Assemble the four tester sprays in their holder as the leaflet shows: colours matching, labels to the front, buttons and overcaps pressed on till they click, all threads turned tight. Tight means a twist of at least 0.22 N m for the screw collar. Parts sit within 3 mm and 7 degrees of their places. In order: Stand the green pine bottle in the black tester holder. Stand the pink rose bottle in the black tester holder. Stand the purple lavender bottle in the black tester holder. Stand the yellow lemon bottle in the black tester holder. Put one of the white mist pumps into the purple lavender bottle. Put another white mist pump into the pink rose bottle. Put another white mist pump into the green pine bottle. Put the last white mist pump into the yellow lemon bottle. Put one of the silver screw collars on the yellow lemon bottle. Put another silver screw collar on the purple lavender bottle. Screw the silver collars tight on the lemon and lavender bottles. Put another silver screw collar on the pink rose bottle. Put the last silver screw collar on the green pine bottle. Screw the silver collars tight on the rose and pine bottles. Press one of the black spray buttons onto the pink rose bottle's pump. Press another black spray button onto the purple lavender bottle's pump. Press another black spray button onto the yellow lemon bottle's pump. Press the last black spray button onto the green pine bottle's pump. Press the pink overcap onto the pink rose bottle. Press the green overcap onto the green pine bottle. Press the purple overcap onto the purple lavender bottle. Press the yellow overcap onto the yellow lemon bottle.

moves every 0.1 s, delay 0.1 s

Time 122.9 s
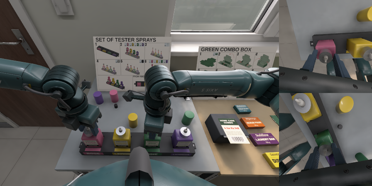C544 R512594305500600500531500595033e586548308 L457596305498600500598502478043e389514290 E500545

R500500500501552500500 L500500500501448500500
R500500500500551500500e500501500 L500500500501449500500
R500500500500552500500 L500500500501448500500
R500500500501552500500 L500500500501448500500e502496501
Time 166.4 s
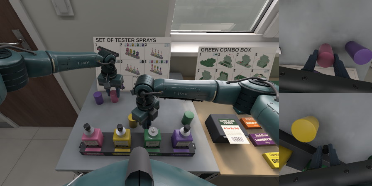C544 R509614323507600493566500575017e578555309 L467615368500600500402500519040e421537313 E500545

R502458494500458500500 L499484497
R502459490500458500500 L499475488
R503461485500458500500 L497471474
R503463480500458500500 L495469464
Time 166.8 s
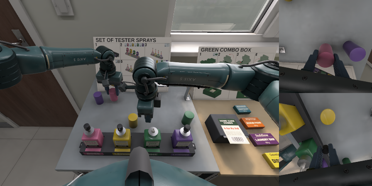C544 R509596320510600500510499600017e579544311 L467609365500600501402500519040e418533312 E500545

R503467475500458499500e505468499 L494469459e470476483
R503474474499461499500e505468498 L494470457e473476482
R504480475499467500500 L493471457e475479481
R503489481499476500500 L493470457e475481479
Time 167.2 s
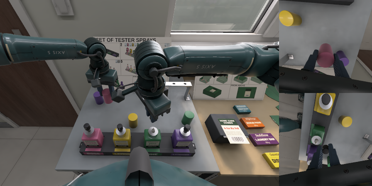C544 R511581310509599506449499586017e581532311 L464595348500600501402500519040e405522305 E500545

R501501488499485500500 L494470456
R500507494500493500500 L494470456
R500504499500498500500 L494470456
R500501500 L494471457
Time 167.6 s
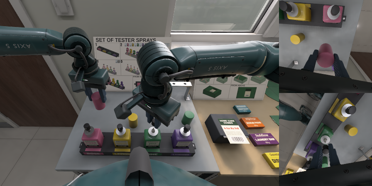C544 R511580304507599508428499570017e582531310 L461582329500600501402500519040e394515295 E500545

L494473459e486486479
L495479462
L496489468
L497501479
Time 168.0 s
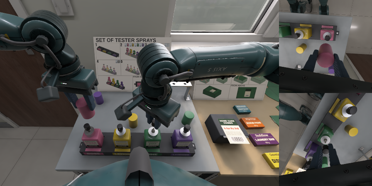C544 R511580304507599507428500570017e582531311 L458571311500600501402500519040e387510286 E500545

L498510490
L499511497
L500506499
hold
